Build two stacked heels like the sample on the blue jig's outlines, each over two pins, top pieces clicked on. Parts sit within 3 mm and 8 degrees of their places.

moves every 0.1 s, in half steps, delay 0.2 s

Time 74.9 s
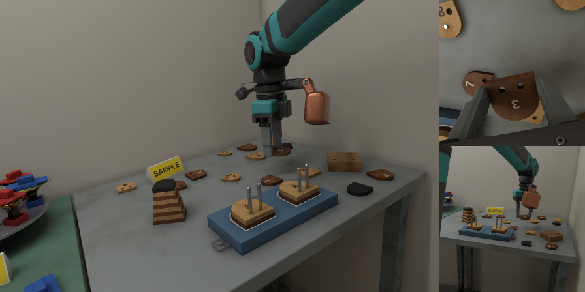C516 R526551401500600500540500592053

R475482418500392500500
R475482422500392500500
R476484424500392500500
R476484424500390500500
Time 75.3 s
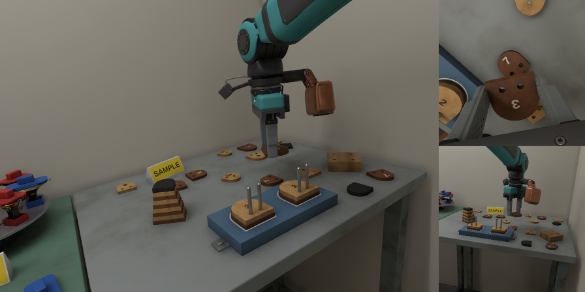C516 R522548389500600500482500598053

R477484426500390500500
R477482426500390500500
R477484426500390500500
R478484423500390500500
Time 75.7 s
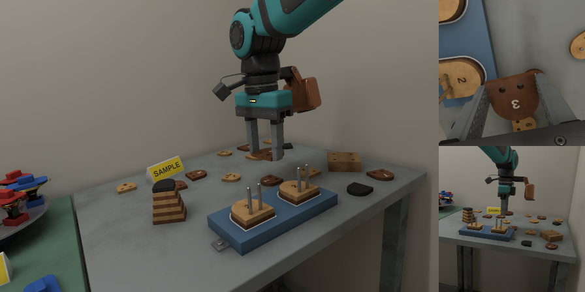C516 R518546375500600500423500564053

R477484421500390500500
R475482418498390501500
R474482416498392501500
R473484414498396501500
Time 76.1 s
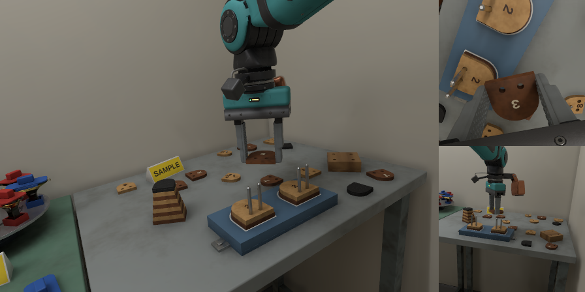C516 R514544365501600500401500516053

R474488416501408502500
R478490423501422502500
R482500439500442500500
R488508458498462501500
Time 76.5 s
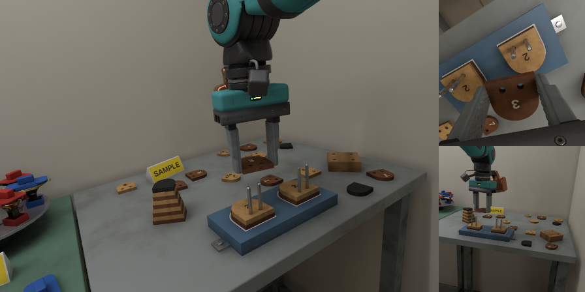C516 R509542350500600501409500459053

R493508476498480501500
hold
hold
hold
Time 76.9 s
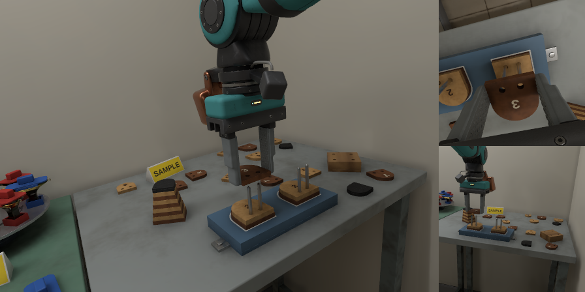C516 R508543346500600500415500448053

hold
R502504499
R502510499
R502514499
R501514497
R501514497
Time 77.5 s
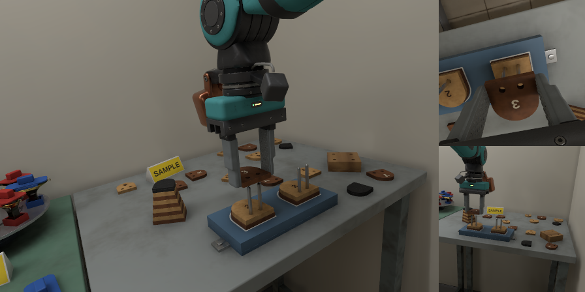C516 R508544346500600500415500448053

R501518497
R502528499
R502538499
R502546499
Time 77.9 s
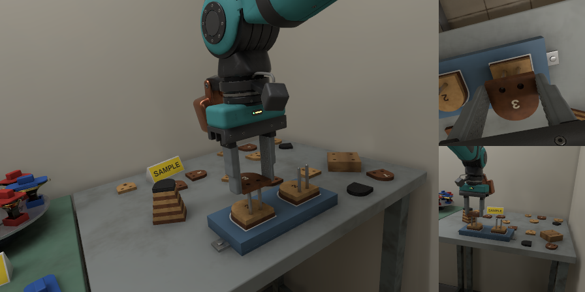C516 R508547346500600500415500448053

R502546499
R502538499
R501526497
R501514497
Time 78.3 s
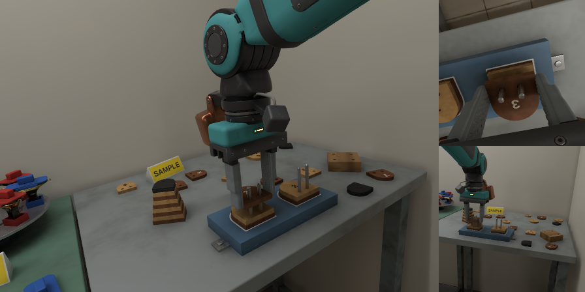C516 R508554346500600500415500448053

hold
hold
hold
hold
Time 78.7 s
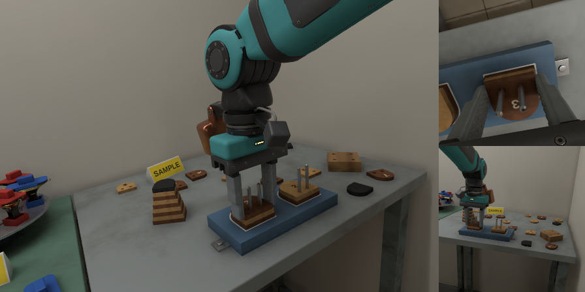C516 R508557346500600500415500448053

hold
hold
hold
hold
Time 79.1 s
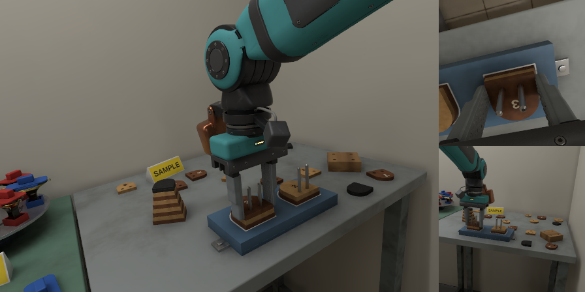C516 R508557346500600500415500448053

R502498499500500500517
hold
hold
hold
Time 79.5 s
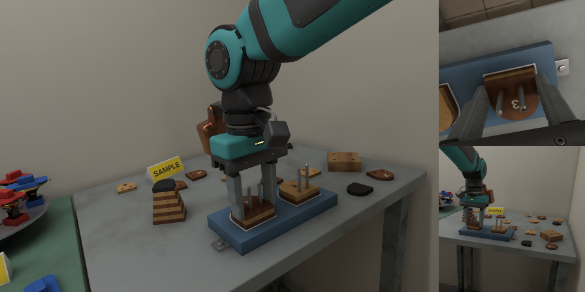C516 R508557346500600500415500448067

R501484502
R502458508500502500500
R504436532500508500500
R507428574500520500500
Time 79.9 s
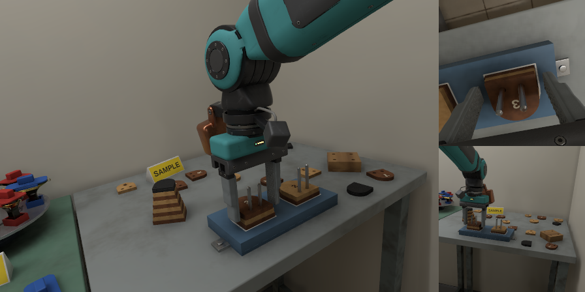C516 R508556346500600500415500448070

R512444615500536500500
R515474645500548500500
R516498659502556499500
R517512660502562499500
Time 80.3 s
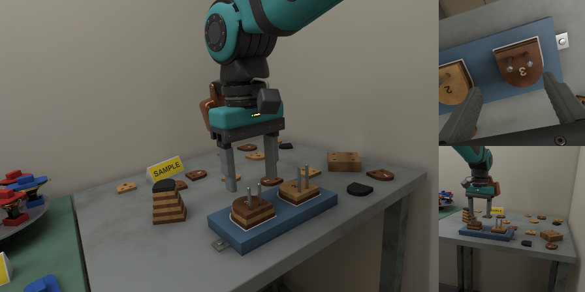C516 R509546358500600500409500459070

R517518660502566499500
R517520660502570499500
R517520660502572499500
R517520660502574499500
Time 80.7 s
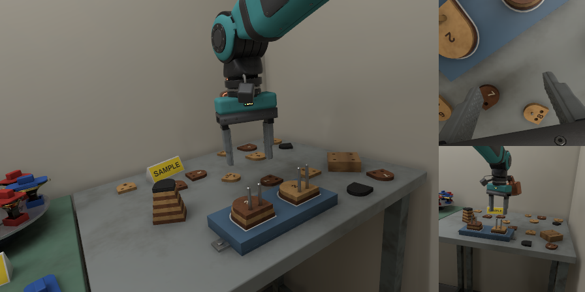C516 R511548387500600500400500496070

R517520660502574499500
R516520659503574501500
R517518660503572501500
R517518660501570502500
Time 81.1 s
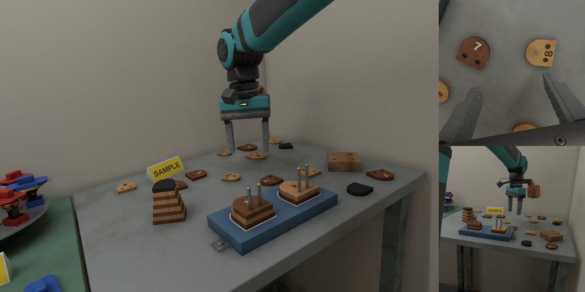C516 R513551410500600500405500532070

R517518660500566500500
R514520660500562500500
R514520652502554499500
R514520635502544499500
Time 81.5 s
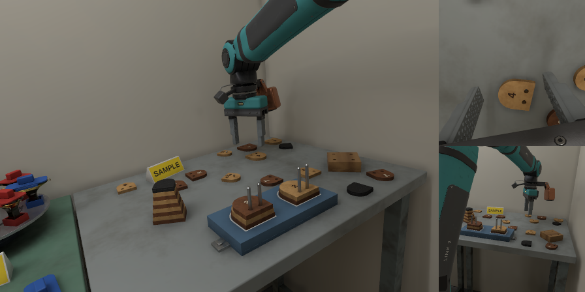C516 R515555435500600500424500565070

R512522608502534499500
R509524573500522500500
R506522543
hold
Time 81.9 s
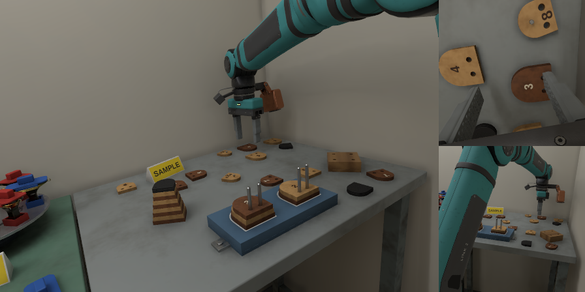C516 R517558457500600500442500582070

R502504508503502501500
hold
hold
hold
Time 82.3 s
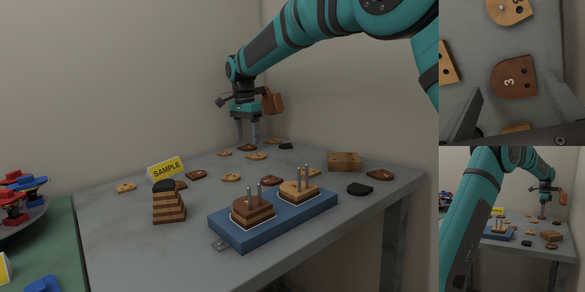C516 R517561461500600500445500584070

R502516499
R503530496
R503536496
R501526497
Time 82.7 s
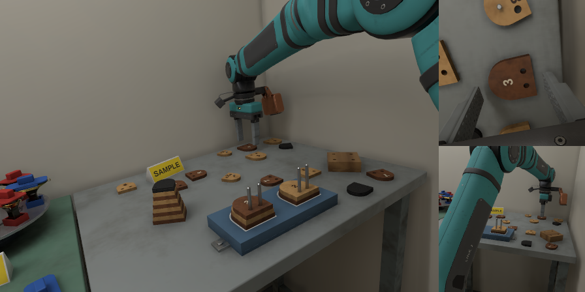C516 R517563461500600501445500584070

R502512499
R502502499500500500474
hold
hold
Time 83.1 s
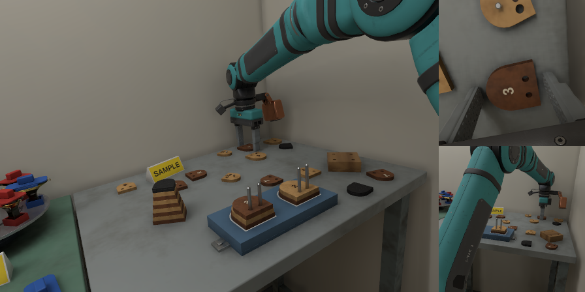C516 R517567461500600501445500584064

hold
R501492497500498500500
R502468492500496500500
R504440482500490500500
R508416452500470500500
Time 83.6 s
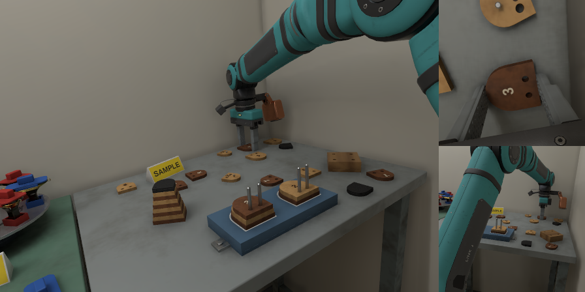C516 R517566461500600500445500584055

R511410421500446500500
R514426394500424500500
R516448381500410500500
R516468381500402500500
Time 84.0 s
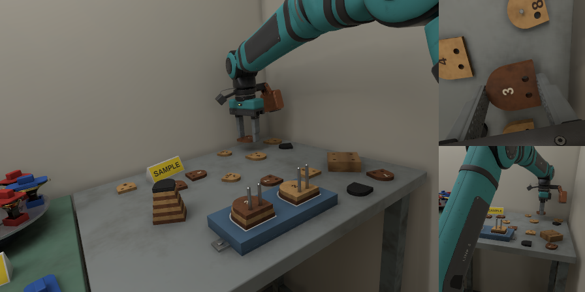C516 R519553451500600500427500568055

R515480384500396500500
R513482389500394500500
R514484394500394500500
R515484395500394500500
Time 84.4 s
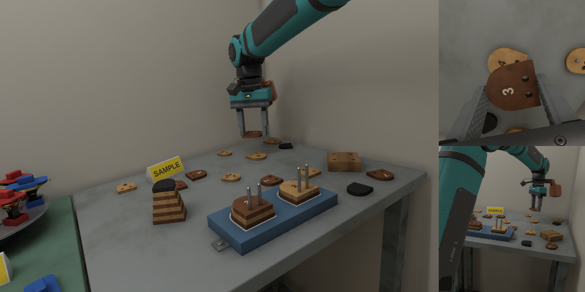C516 R521550435500600501403500526055

R514484398497392499500
R514484398497392499500
R512484399500392500500
R512484399500392500500
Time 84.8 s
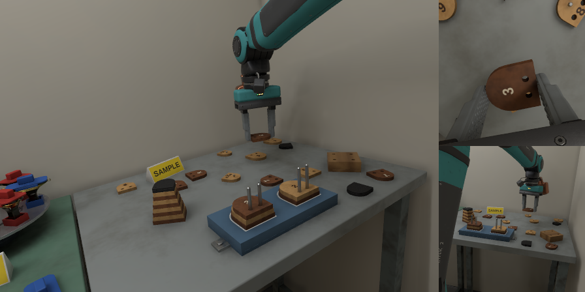C516 R523547416500600500408500460055

R514484398500392500500
R514484398500392500500
R516484397498394501500
R514482394498394501500
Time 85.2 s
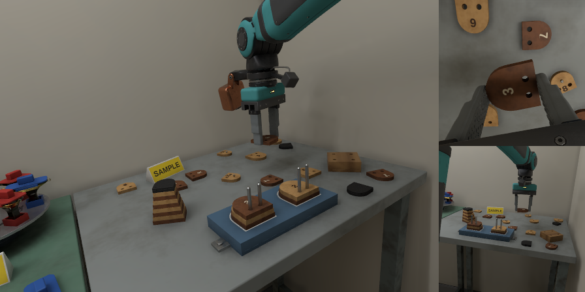C516 R525545402500600501440501420055

R514482391497396499500
R514484386499396498500
R515486384500402500500
R515488388500412500500
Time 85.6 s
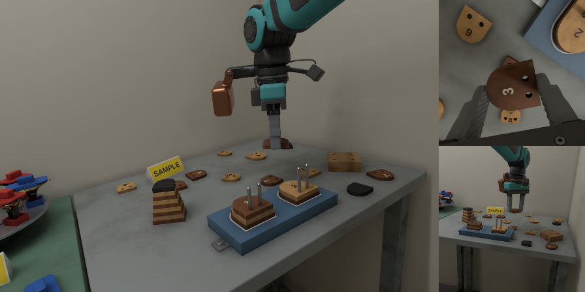C516 R527543385500600500495500400055

R513492401498428501500
R510502423497448499500
R507510448497466499500
hold
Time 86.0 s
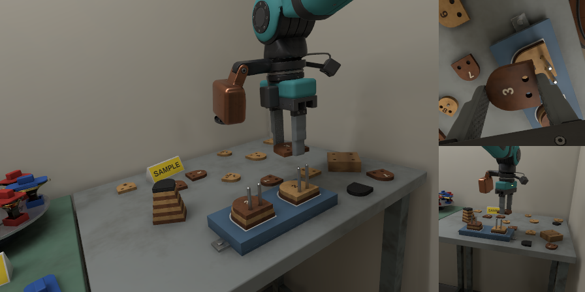C516 R529542368500600501542501409055

R502506487500492500500
R502500495
hold
hold
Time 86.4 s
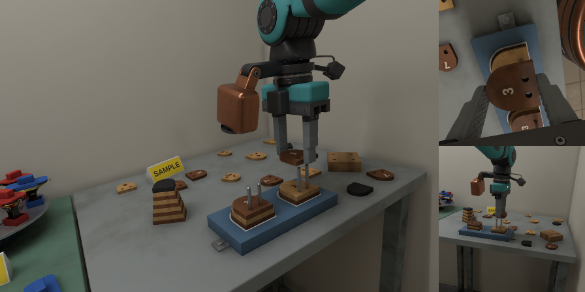C516 R530543364500600500551500414055

hold
R501504497
R501508497
R501512497
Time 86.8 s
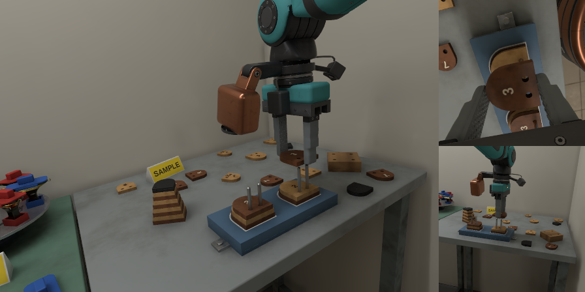C516 R530543364500600500552500414055

R499512498
R501516497
R502520499
R502528499
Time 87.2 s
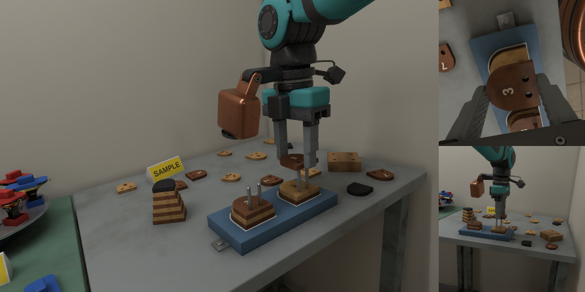C516 R530546363500600500551500414055

R500538500
R499544498
R499546498
R501538497
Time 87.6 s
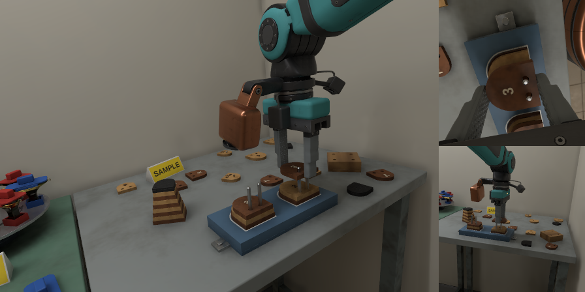C516 R530551364500600500551500414055

R502528499
hold
hold
hold
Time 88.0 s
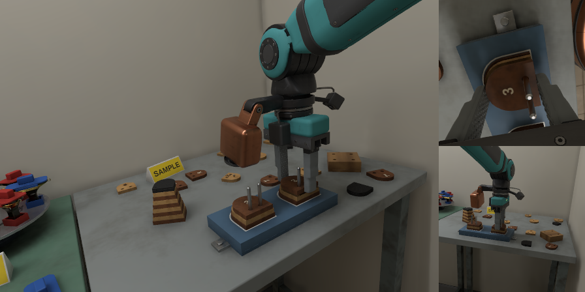C516 R530557364500600500551500414055

hold
hold
R501498497500498500512
hold
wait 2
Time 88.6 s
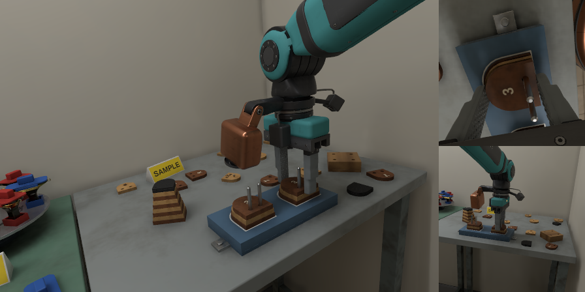C516 R530557364500600500552500415067

R502482499
R500456500
R500418509
R498384524
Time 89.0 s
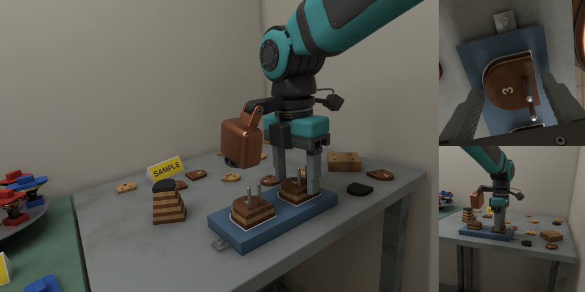C516 R530555364500600500552500415067

R496384555
R490412593
R488462626
R485506644500498500500
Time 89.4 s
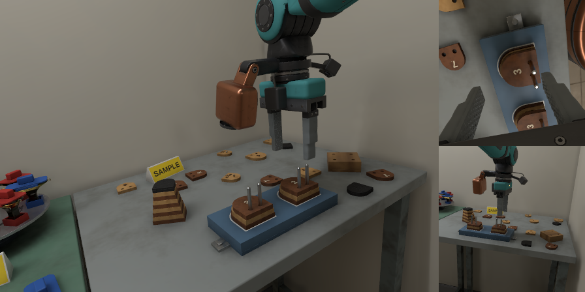C516 R529537373500600500552500415067

R486538650
R486552650
R486558650502498499500
R486558650
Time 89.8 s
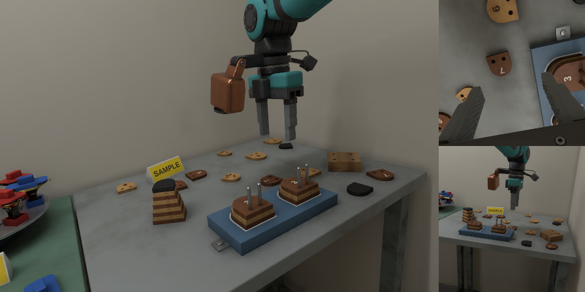C516 R526541394500600499553500415067

R486558650
R486556648501498502500
R487554636
R488550617503498501500
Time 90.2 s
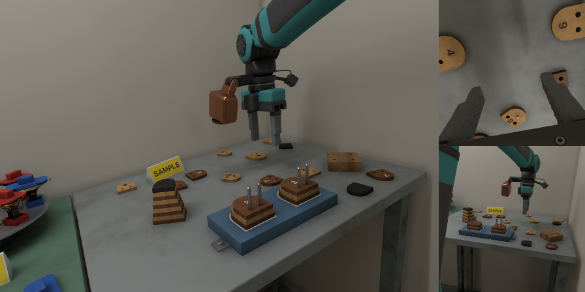C516 R524551418500600499554499416067

R493544589502498499500
R495538560
R498528533
hold
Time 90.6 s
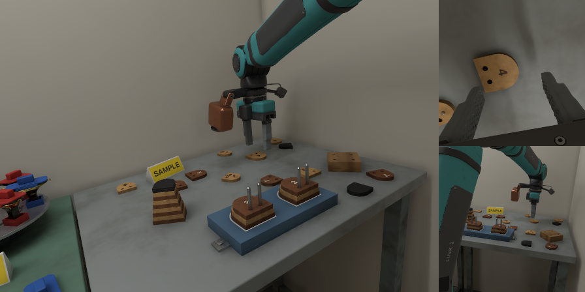C516 R522559435500600500555499416067

R500506504
hold
hold
R502514499
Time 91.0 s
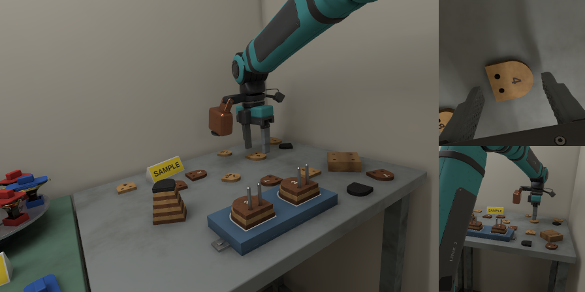C516 R521561437500600500555500416067

R501530497
R501534497
R501526497
hold
R502502499501500502474
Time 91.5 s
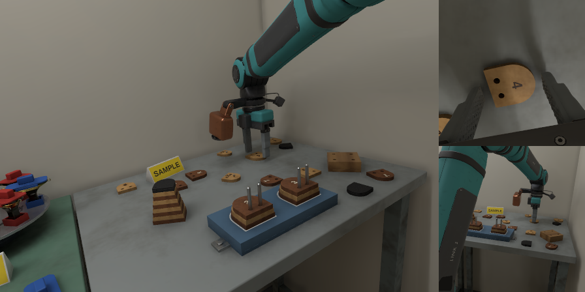C516 R521566437500600500555500416067

hold
hold
hold
R501492497
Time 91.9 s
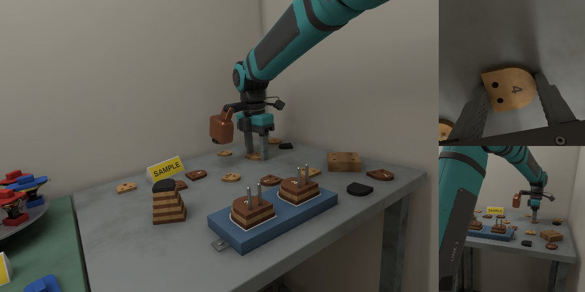C516 R521567437500600500555500416052

R501468493500504500500
R499440482500512500500
R494418453500534500500
R489412424500558500500
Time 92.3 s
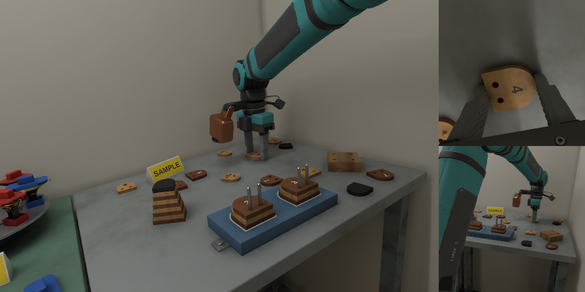C516 R521562435500600500552500414052

R484428401500580500500
R483448392500594500500
R484468394500602500500
R483478397500606500500
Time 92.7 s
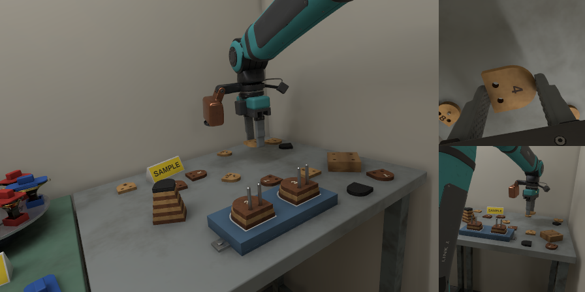C516 R519552423500600500518500402052

R485482403500608500500
R485484403499608503500
R487484407499608503500
R488484408501608502500
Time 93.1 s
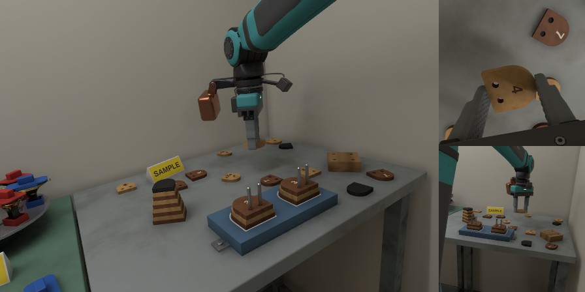C516 R516549407500600500460500408052

R486484409500610500500
R485484412500610500500
R485484412498610501500
R485484412500610500500
